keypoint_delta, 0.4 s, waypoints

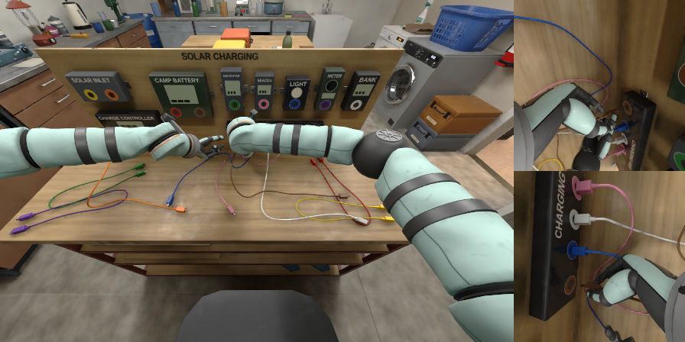R -71 414 473, -55 38 75, 50 86 -7, 3, tips 14 28 104, 13 50 106, 6 37 53. L -118 373 438, 70 12 71, 17 -98 0, 12, tips 13 -22 105, 13 -57 105, 6 -36 62. Base. Head 0 42. Camera 503, 0 76 64, 100 0 0

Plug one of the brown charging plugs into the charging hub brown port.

R499505503502494503498486505t502525489i505473487m500500500 L503503506499504500501495500t500500500i500500500m500500500 B500500500
